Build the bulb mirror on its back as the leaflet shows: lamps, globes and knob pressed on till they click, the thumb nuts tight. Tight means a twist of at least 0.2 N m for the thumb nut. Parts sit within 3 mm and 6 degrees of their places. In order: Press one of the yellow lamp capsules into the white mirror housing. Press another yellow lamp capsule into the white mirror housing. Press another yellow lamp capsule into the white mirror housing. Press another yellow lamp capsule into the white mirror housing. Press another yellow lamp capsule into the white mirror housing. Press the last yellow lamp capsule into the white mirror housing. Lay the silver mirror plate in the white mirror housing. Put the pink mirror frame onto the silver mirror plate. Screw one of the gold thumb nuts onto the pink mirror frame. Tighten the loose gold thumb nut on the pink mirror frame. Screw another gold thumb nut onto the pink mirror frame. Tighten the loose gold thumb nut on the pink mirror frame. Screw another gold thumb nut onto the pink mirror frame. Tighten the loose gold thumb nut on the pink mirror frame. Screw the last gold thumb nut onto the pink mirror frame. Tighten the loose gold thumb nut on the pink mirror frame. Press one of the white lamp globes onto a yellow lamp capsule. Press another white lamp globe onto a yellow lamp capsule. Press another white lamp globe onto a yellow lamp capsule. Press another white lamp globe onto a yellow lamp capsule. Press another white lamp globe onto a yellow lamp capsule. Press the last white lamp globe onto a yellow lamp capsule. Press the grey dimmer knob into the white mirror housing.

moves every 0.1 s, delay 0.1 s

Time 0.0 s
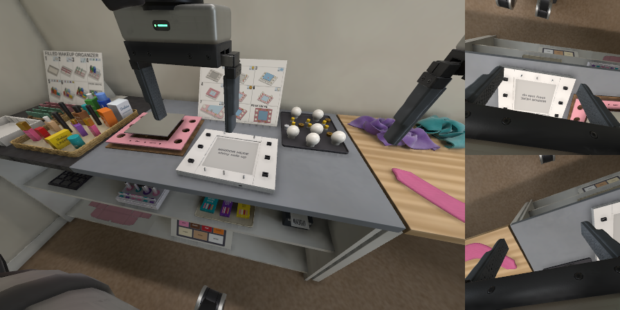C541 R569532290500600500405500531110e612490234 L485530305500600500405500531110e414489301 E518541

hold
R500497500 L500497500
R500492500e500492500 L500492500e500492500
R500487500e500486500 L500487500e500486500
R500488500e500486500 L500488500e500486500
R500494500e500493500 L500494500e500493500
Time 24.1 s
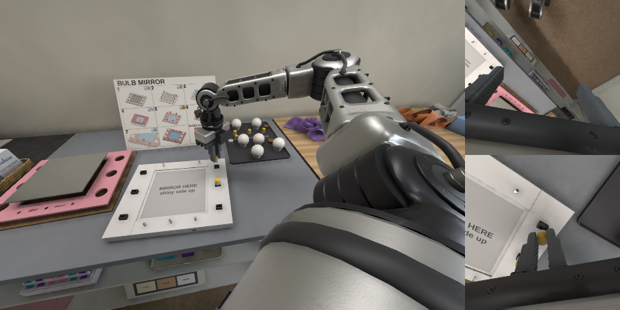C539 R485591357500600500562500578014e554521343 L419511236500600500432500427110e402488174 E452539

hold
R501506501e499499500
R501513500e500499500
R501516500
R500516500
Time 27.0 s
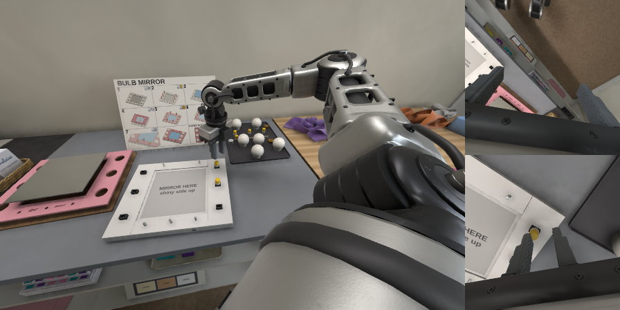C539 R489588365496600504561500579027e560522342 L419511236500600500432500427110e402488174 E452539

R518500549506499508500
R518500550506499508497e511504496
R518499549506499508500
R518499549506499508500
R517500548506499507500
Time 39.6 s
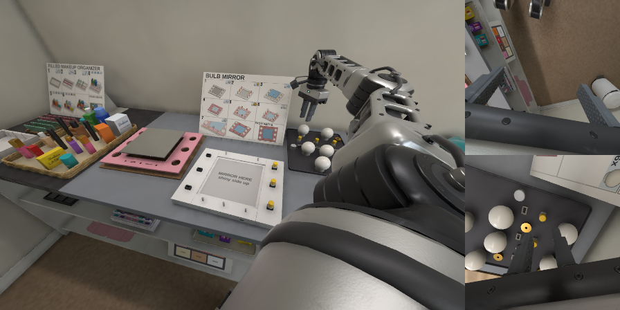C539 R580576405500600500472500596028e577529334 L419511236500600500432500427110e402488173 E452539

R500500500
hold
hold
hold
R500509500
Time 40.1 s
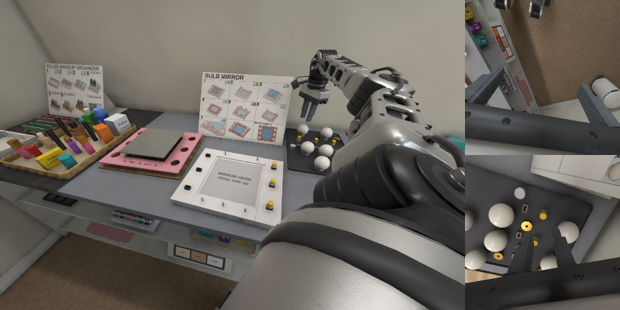C539 R580577405500600500472500596028e577529334 L419511236500600500432500427110e402488174 E452539

R500519500
R500531501
R500539501
R500541501
R500538501
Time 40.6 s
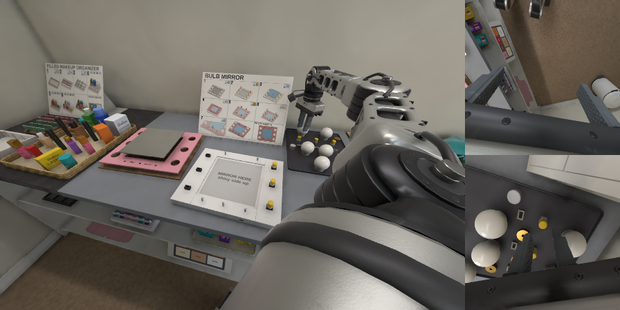C539 R580593406500600499472501596028e577532334 L419511236500600500432500427110e402488174 E452539

R500529500
R500519500
R500509500
hold
hold
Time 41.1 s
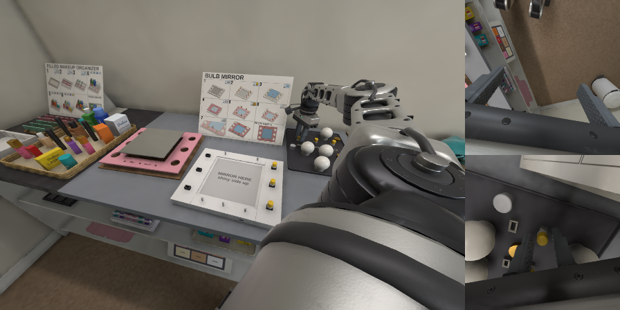C539 R580602406500600500472500596028e575534335 L419511236500600500432500427110e402488174 E452539

R500500500500500500472
R500500500
hold
hold
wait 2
R500490500
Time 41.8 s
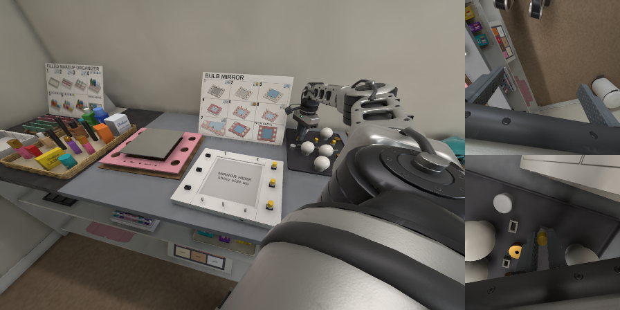C539 R580602406500600500472500596014e575534335 L419511236500600500432500427110e402488174 E452539

R500479500
R498466499
R494459498
R482459494
R470466490
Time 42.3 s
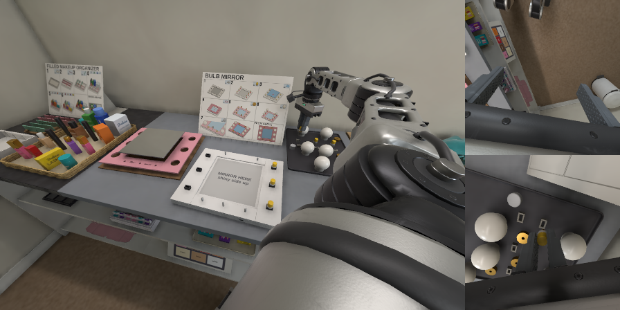C539 R576585405500600500472500596014e579531333 L419511236500600500432500427110e402488174 E452539

R459479486500500500500
R452491484500501500500
R449498483
R448500483
R448501483
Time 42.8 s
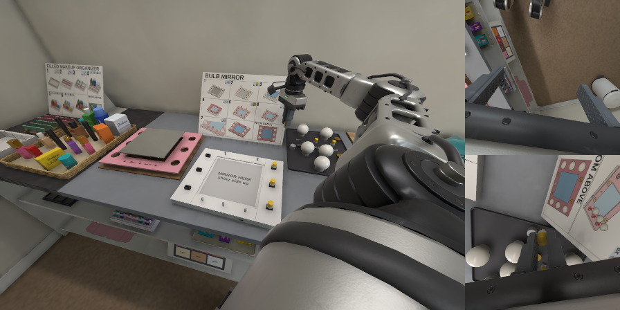C539 R549579396501600501473500596014e581531331 L419511236500600500432500427110e402488174 E452539

R448500483499501501500
R448500483
R448500483e484493509
R448500483e482492510
R449500483e479490511
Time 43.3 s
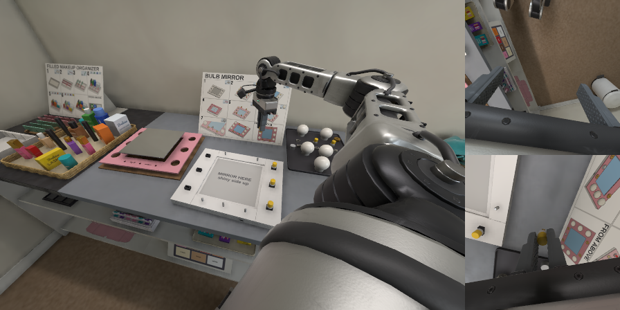C539 R524579388500600500474500597014e574529336 L419511236500600500432500427110e402488174 E452539

R449500483500501500500e476492512
R449499484
R449501483
R449500483
R449500483500501501500
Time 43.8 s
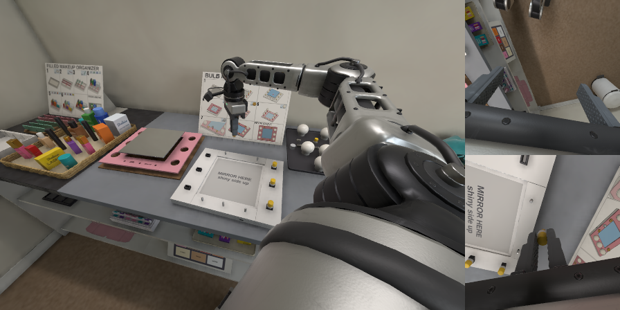C539 R496579379501600500475500597014e558524343 L419511236500600500432500427110e402488174 E452539

R450503484
R456514486
R464524489
R479526494
R492522497
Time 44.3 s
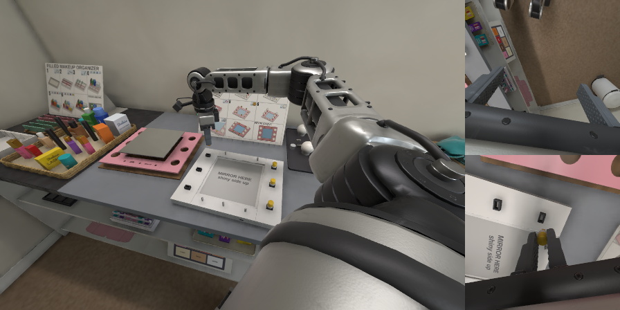C539 R476587373500600500476500597014e542525346 L419511236500600500432500427110e403488174 E452539

R499512499
R500504500
hold
hold
R501507501
R501514501e499500500
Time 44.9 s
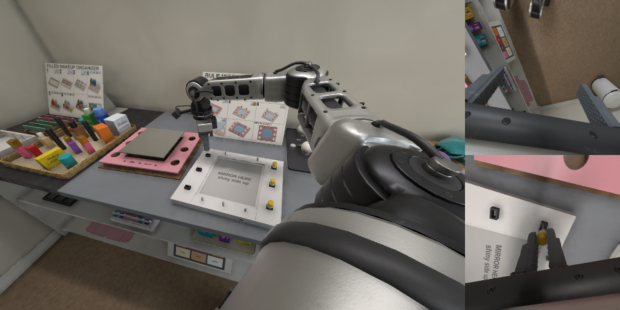C539 R475591373500600500476500597014e542527346 L419511236500600500432500427110e402488174 E452539

R501517501e496502501
R500516501
R500516500
R500515500
R500517500
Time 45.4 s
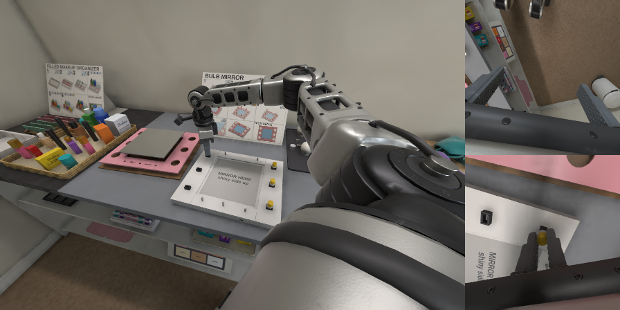C539 R475597373499600501476499597014e541529347 L419511236500600500432500427110e402488174 E452539

R500515500
R501509500
R501503500
R500500500
R500499500
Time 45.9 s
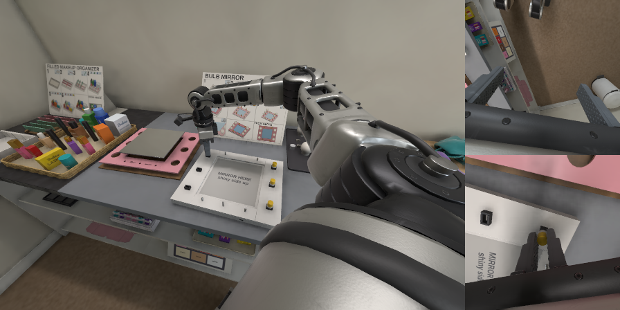C539 R476597373500600500476500597014e541528347 L419511236500600500432500427110e402488174 E452539

R500498500
hold
hold
R500499500500501500516
R500500500
hold
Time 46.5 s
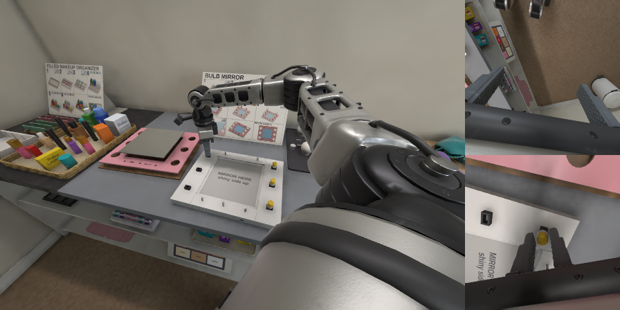C539 R476597373500600500476500597030e542528347 L419511236500600500432500427110e402488174 E452539

hold
hold
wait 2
R500491500
R503481501
R515477504
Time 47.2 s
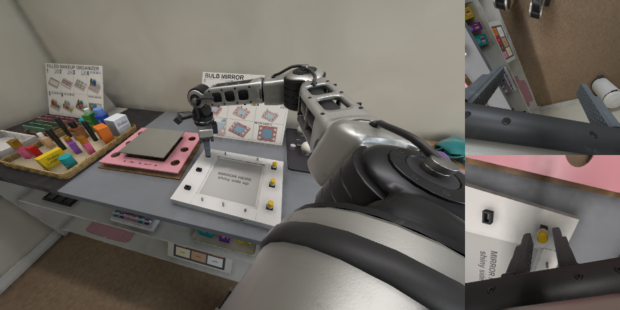C539 R477592373500600500476500597030e542527346 L419511236500600500432500427110e402488174 E452539

R531480507
R543488510500499500500
R549496512
R552500513
R552500513
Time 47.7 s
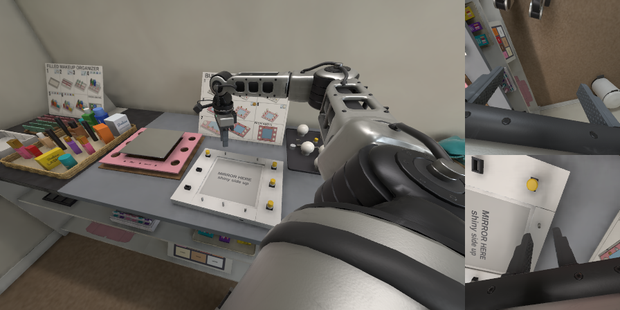C539 R498587378499600500476500597030e561528342 L419511236500600500432500427110e402488174 E452539

R551500512500499499500
R551500512
R552500513
R552501513
R552501513
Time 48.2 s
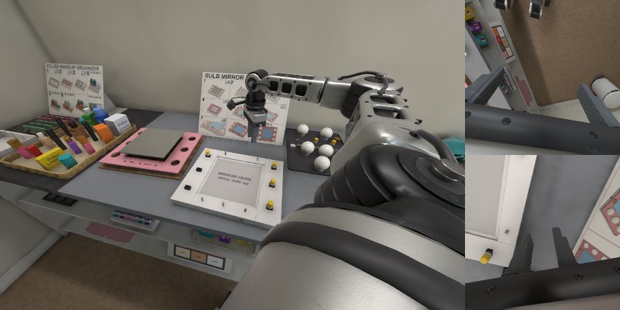C539 R526587384500600500475500597030e577531334 L419511236500600500432500427110e402488174 E452539

R552500513500499500500
R552500512
R551500512
R551500513
R552500513
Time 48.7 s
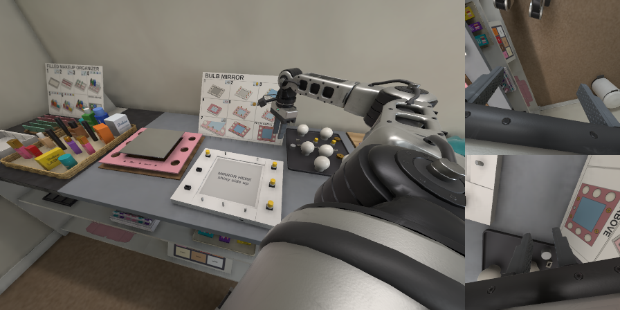C539 R554587391500600500474500597030e586533327 L419511236500600500432500427110e402488174 E452539

R552500513500499499500
R552500512e502503497
R551500512e499503500
R551500512
R550500513
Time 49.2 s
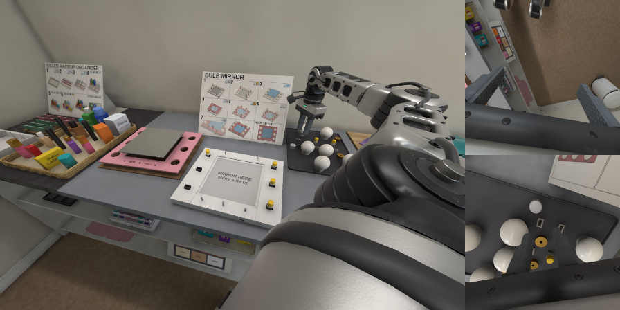C539 R581587397500600500473500596030e587534326 L419510236500600500432500427110e402488174 E452539

R547500512
R536500510501499500500
R524500507
R512500504
R503500502500500499500
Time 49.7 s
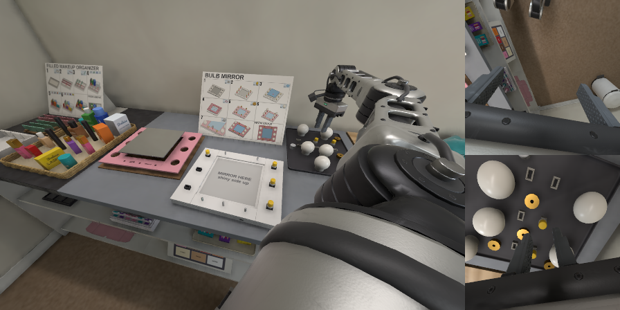C539 R598587401499600500472499596030e581532331 L419511236500600500432500427110e402488174 E452539

hold
R500500500
R500501500
R500508500
R500517499
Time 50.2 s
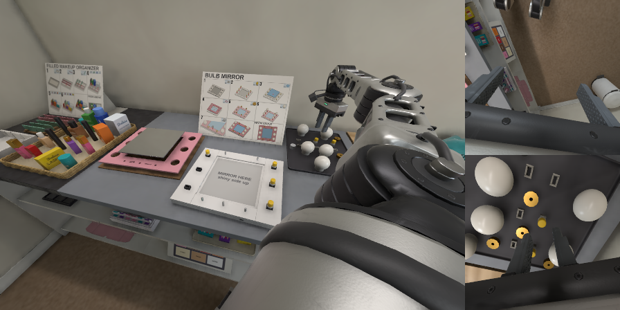C539 R598588401500600500472500596030e581532331 L419511236500600500432500427110e402488174 E452539

R500526499
R500530499
R499525500
R500518500
R500509500
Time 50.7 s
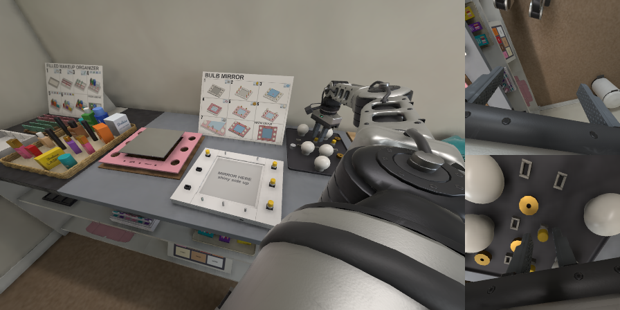C539 R598602401500600500472500596030e580534332 L419511236500600500432500427110e402488174 E452539

hold
hold
R500500500500500500470
hold
hold
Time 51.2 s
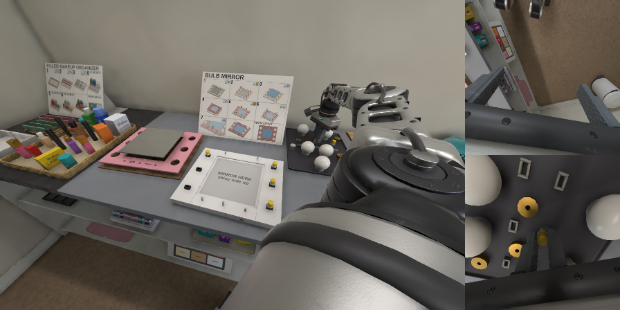C539 R598602401500600500472500596015e579534332 L419511236500600500432500427110e402488174 E452539

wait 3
R500490500
R498480499
R487474495
R475473491
R463481486
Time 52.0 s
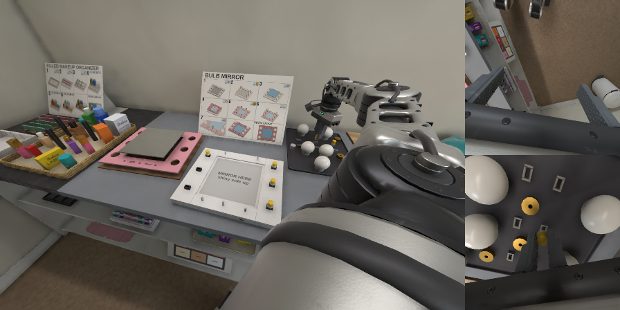C539 R595593400500600500472500596015e586533327 L419511236500600500432500427110e402487174 E452539

R455493482
R450500480499501500500
R449501480
R449501480
R449501480
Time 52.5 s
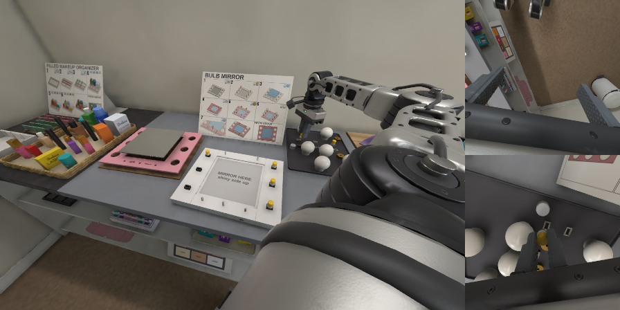C539 R570590391501600501473500596015e591533321 L419511236500600500432500427110e402487174 E452539

R448501480
R448501480
R449501480
R450501480499501501500
R450501481
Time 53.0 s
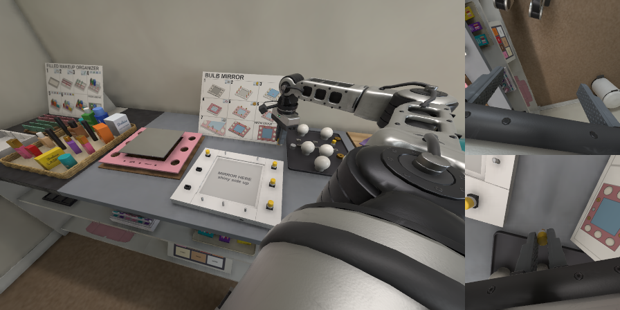C539 R543590380501600500473500596015e588533325 L419511236500600500432500427110e402487174 E452539

R450501481
R449500480500500500500
R450500480
R450500481e474496518 Le500500500
R450500481e470494519
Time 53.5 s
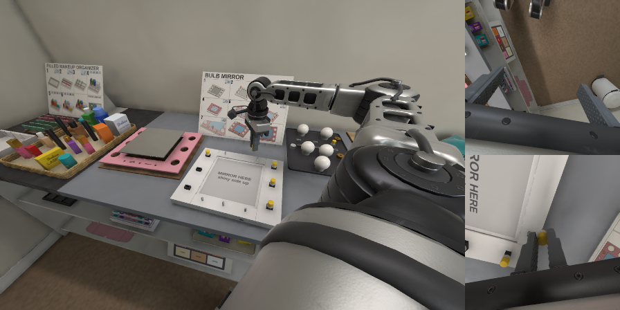C539 R516591370501600500474500597015e576532335 L419511236500600500432500427110e402488174 E452539

R450499481500501501500
R450501480
R450500481
R450500481500500500500
R451500481e456496512
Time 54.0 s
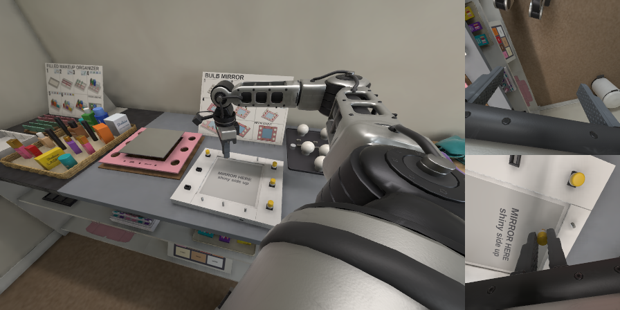C539 R489591360500600500475500597015e556530344 L419511236500600500432500427110e402488174 E452539

R454500482e457496509
R465500486e467498505
R476500491e479498502
R488500496500501501500
hold
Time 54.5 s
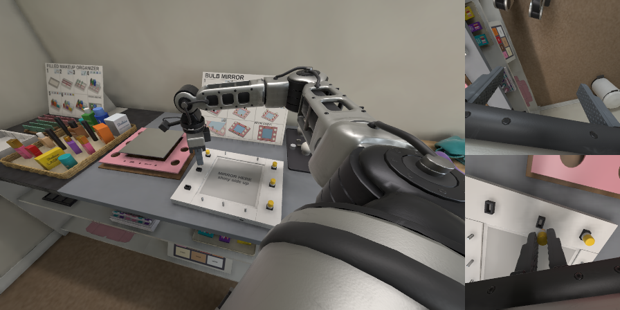C539 R470590353500600500475500597015e541528346 L419510236500600500432500427110e403487174 E452539

hold
R501500500
R500501499
R500506499
R500512499
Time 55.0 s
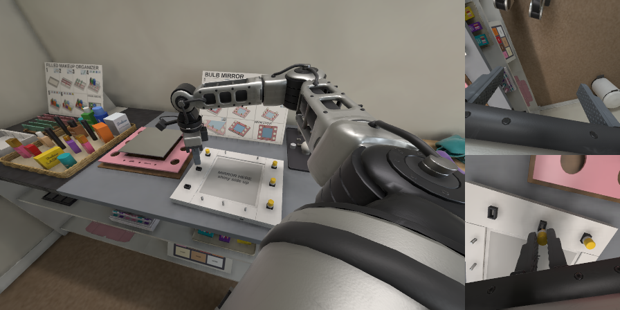C539 R470591352500600500476500597015e541528347 L419510236500600500432500427110e403487174 E452539

R500516500
R500517500
R500516500
R500515499
R501515499
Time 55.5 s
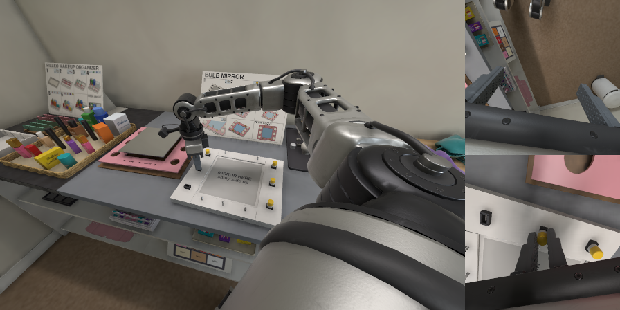C539 R469596353499600501476499597015e540531347 L419510236500600500432500427110e402487175 E452539

R501514500499499499500
R501508500
R501502500
R500499499
R500497499
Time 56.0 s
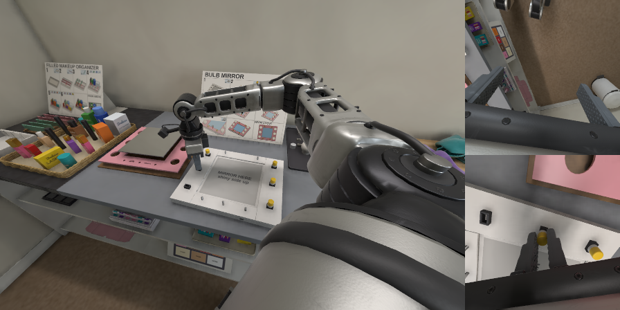C539 R470596352500600500475500597015e541530347 L419510236500600500432500427110e403487174 E452539

hold
hold
R500497500
hold
hold
R500498500500500500515
R500499500
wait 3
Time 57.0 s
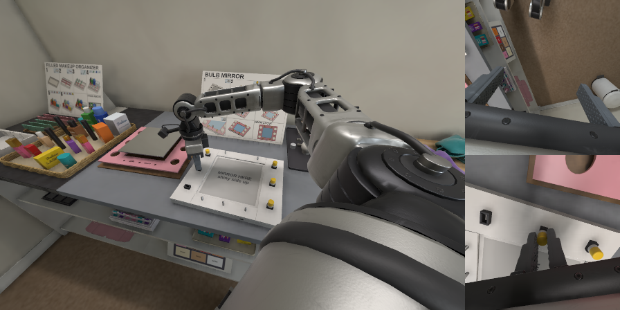C539 R470596352500600500475500597030e541530347 L419510236500600500432500427110e403487174 E452539

hold
hold
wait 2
R500491500
R503481501500501500500
R516477505500507500500
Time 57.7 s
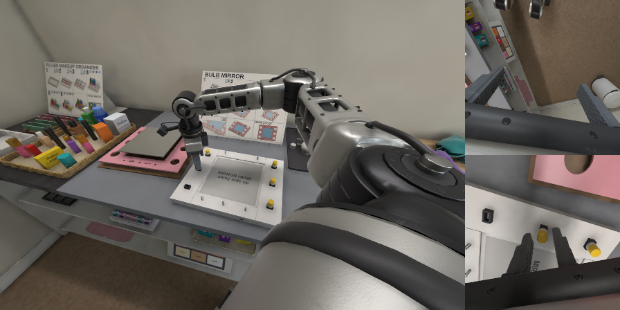C539 R470592352500600500476500597030e542529346 L419510236500600500432500427110e403487174 E452539

R532480509500513500500
R544488513500518501500
R549496516500520501500
R551500516500521501500
R552500516500521501500
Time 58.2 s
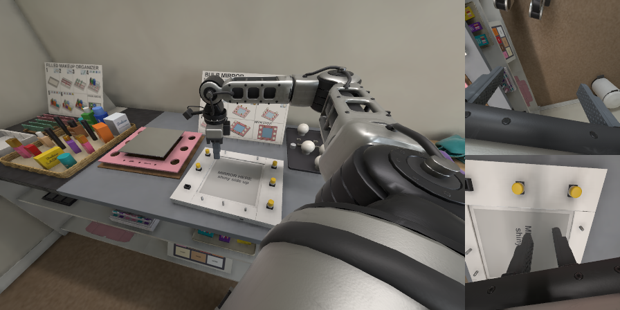C539 R495586360498600501511500599030e563529341 L419510236500600500432500427110e403487174 E452539

R552500516500521501500
R552500516500521501500
R552500516500521501500
R552500517500521501500
R552500517501521500500
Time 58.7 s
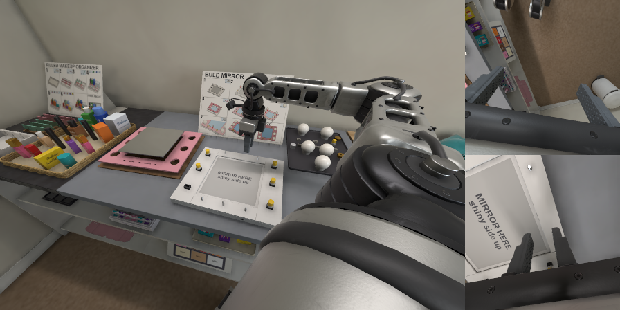C539 R520586368496600502545500589030e584532329 L419510236500600500432500427110e403487174 E452539

R552500517501521500500
R551500516501521501500
R552500517501521501500
R552500517501521500500e515505480
R552500517501521500500e512506483
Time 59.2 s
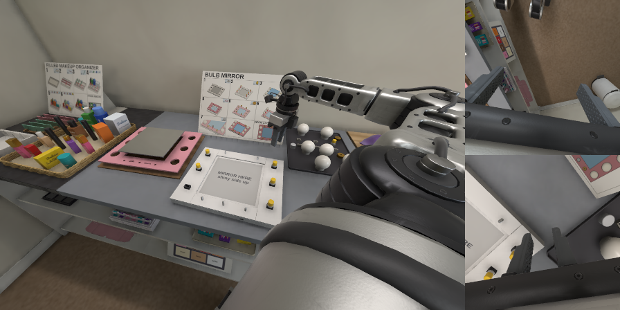C539 R548586376496600505576500565030e595534317 L419510236500600500432500427110e403487174 E452539

R552500516501521501500e509505487
R552500516501521500500
R552500516501521500500
R552500517502521500500
R553500517502521500500
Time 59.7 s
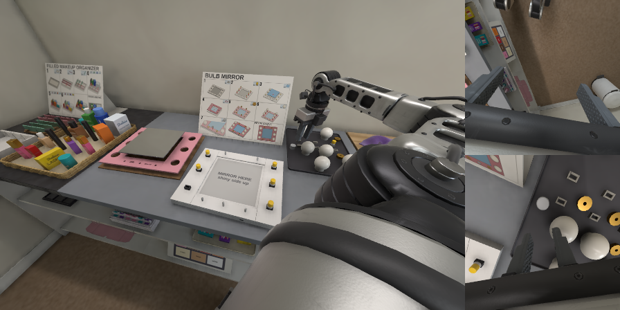C539 R577587385497600508595500531030e599536311 L419511236500600500432500427110e402488174 E452539

R552500517502521500500e499501501
R552499517502521500500e496502507
R552499517501521499500e492500512
R551500516501521499500
R547500516502520499500
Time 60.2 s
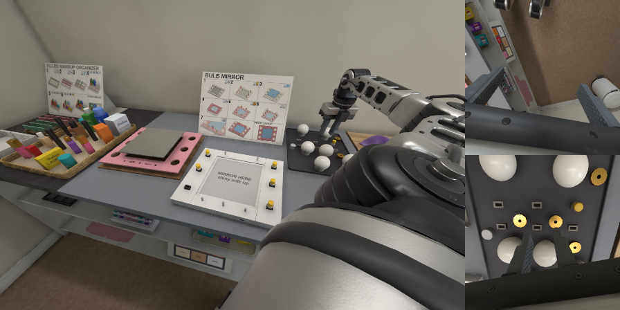C539 R605587393501599510600500492030e596536316 L419511236500600500432500427110e402488174 E452539

R537499513502515499500
R525499509501510499500
R512500505
hold
R500500501
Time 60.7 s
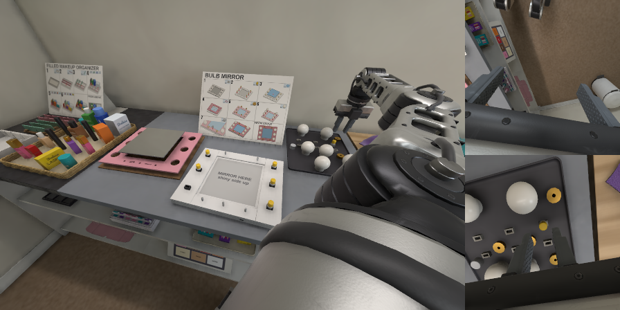C539 R617587397503599512597500476030e590534322 L419511236500600500432500427110e402488174 E452539

hold
R500501501
R500508501
R500516500
R500525500500501500500
R500529500
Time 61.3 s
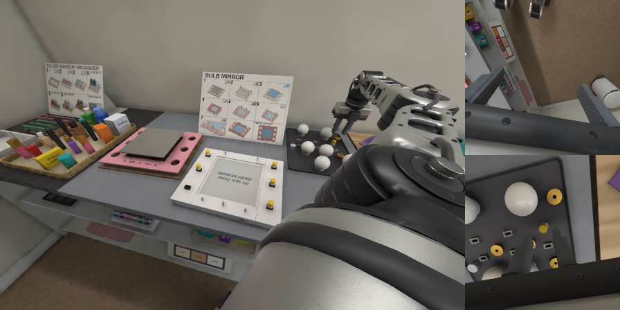C539 R617592397503599512597500476030e590534323 L419511236500600500432500427110e402487174 E452539

R500525500
R500518500
R500509500
hold
hold
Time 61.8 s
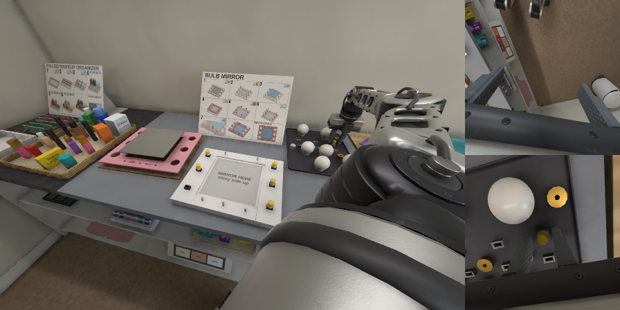C539 R617601397503599512597500475030e589535324 L419511236500600500432500427110e402487174 E452539

R500500500500500500470
hold
hold
hold
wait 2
R500490500
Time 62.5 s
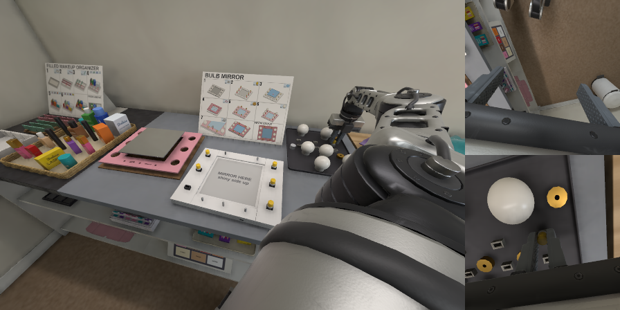C539 R617601397504599512597499475014e589535324 L419511236500600500432500427110e402488174 E452539

R498479500
R494467497
R487461494e513502484
R475465488e517505480
R462475483e518504476
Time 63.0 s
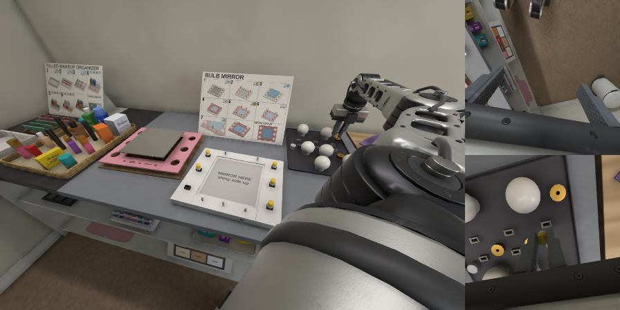C539 R611585395503599512597500475014e595535317 L419511236500600500432500427110e402487174 E452539

R454488479
R450497478
R448501478
R448501477499501501500e505504491
R448502477e503505494
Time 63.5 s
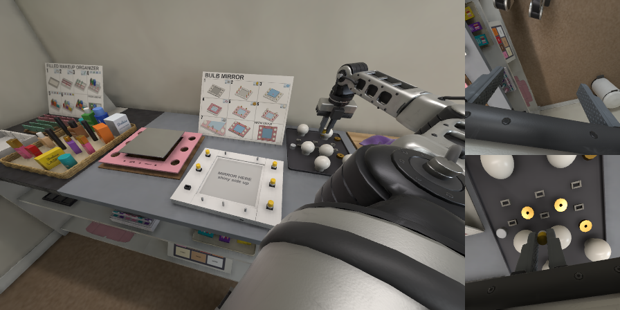C539 R588582385504599513597499475014e601536308 L419511236500600500432500427110e402487174 E452539

R448502477e501502498
R448502477e499499502
R447501477e496499507
R447501477e495499509
R448501477e492497514
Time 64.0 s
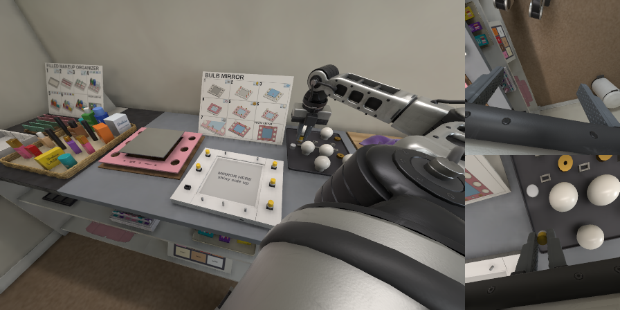C539 R560582373504599512597499474014e600537309 L419511236500600500432500427110e402487174 E452539

R449501478e489498517
R450502478499501501500
R449500478500501501500
R449501477
R449500478
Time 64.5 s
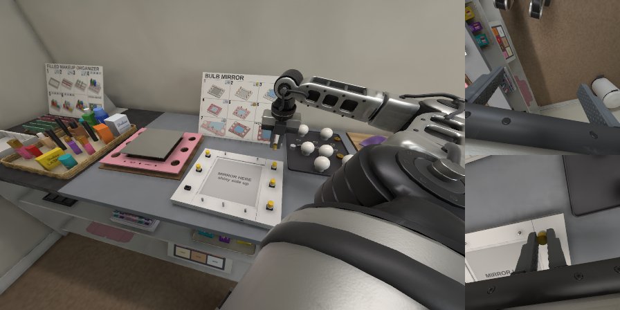C539 R533583362504599512596500473014e592534321 L419511236500600500432500427110e402488174 E452539

R450501479
R450500479
R450500478
R450500478500501500500
R450500478
